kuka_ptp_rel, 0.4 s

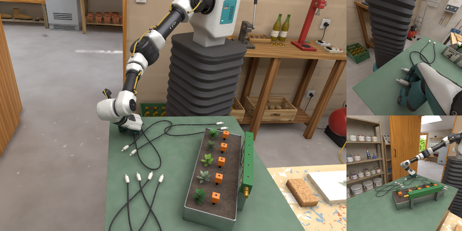R joints 11 55 44 81 -109 -111, 175 -577 -4, -37 7 -93, 17 99 1, 11, tips 17 29 106, 17 65 108, 6 43 74, -10 40 66, -21 39 60. Torso joints 436. Base. Camera 1024 -1020 701, -66 52 -54, 57 82 9

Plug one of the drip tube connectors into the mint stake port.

PTP_REL {A1 2.71, A2 -1.12, A3 -3.56, A4 -3.06, A5 -0.28, A6 -2.18}
GRIP(11.1)
SET_index({index_x 0.3, index_y -1.0, index_z -0.7})
